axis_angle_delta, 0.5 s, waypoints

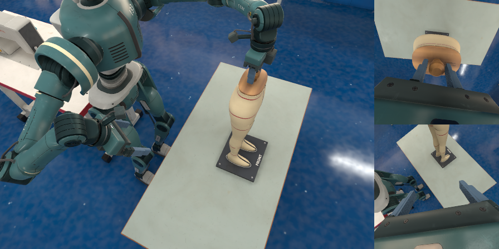R 332 -296 563, 24 52 -82, 90 -43 0, 108. L 569 65 576, 0 0 -100, 12 99 0, 42. Base. Camera 662 -525 1175, -29 46 -84, 89 45 -6

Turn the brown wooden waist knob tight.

right position: 0.0 0.0 0.0
left position: 0.0 0.0 -0.1; rotation: 0.00 0.01 1.00 28.7; gripper: 4.7
base: 0.0 0.0 0.0
